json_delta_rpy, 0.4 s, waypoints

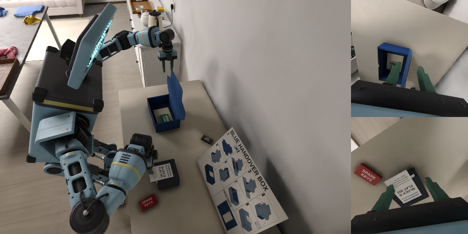R 363 -321 125, 15 4 -99, 26 96 8, 77. L 577 247 247, -2 -18 -98, 100 5 -3, 40. Base. Camera 335 -793 997, 19 63 -75, 97 -25 3

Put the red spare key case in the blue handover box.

{"right": {"position": {"x": -54.9, "y": -132.9, "z": -43.9}, "rotation": {"roll": -5.0, "pitch": -3.1, "yaw": 27.4}}, "left": {"position": {"x": 0.1, "y": 0.0, "z": 0.0}}, "base": {"forward": 0.1, "left": 0.0, "turn_left": 0.0}}
